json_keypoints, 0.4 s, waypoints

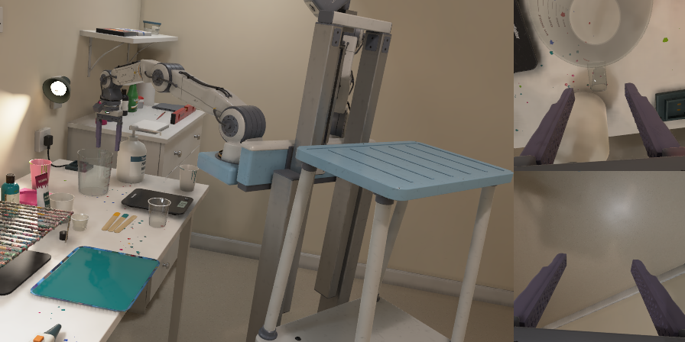R 529 -481 1004, 0 0 -100, 98 18 0, 80. L 873 322 902, 0 0 -100, 75 66 0, 62. Camera -828 1061 1408, 73 -63 -28, -61 -78 15
{"right": {"points": [528.4, -481.3, 1123.5, 479.5, -490.5, 1003.4, 577.8, -472.5, 1003.6]}, "left": {"points": [873.6, 322.4, 1022.2, 904.1, 349.4, 902.1, 842.4, 295.5, 902.2]}}

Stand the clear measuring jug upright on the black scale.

{"right": {"points": [528.5, -481.3, 1123.5, 479.6, -490.4, 1003.4, 578.0, -472.5, 1003.6]}, "left": {"points": [873.2, 322.1, 956.7, 903.7, 349.4, 836.7, 842.3, 295.1, 836.7]}}
